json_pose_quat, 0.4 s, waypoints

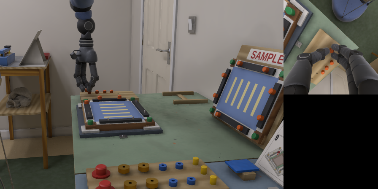R 519 190 62, 0 0 -100, -75 66 0, 3, tips 0 -15 177, 15 11 178, -15 11 178. Base. Camera 721 -1116 339, 3 97 -23, 100 -2 3
{"arm": {"position": [0.519, 0.190, 0.062], "rotation": [0.001, -0.411, 0.912, -0.002], "gripper": 0.003, "thumb": [0.000, -0.015, 0.177], "index": [0.015, 0.011, 0.178], "middle": [-0.015, 0.011, 0.178]}, "base": [0.000, 0.000, 0.000]}

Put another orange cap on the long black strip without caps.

{"arm": {"position": [0.634, 0.104, 0.083], "rotation": [-0.001, -0.410, 0.912, -0.001], "gripper": 0.000, "thumb": [0.000, -0.012, 0.175], "index": [0.015, 0.009, 0.177], "middle": [-0.015, 0.009, 0.177]}}
